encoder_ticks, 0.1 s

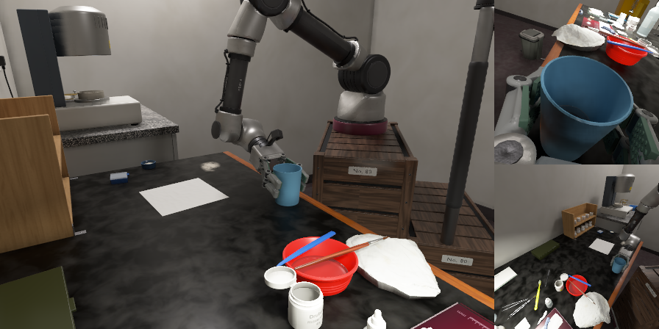R joints -40 53 114 81 70 14, 429 346 55, -65 66 -37, 71 70 0, 69. Camera 286 1145 376, 29 -90 -31, -96 -30 -3
1589,2656,3341,2966,2841,2204,69

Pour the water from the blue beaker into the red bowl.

1588,2657,3341,2966,2841,2205,63
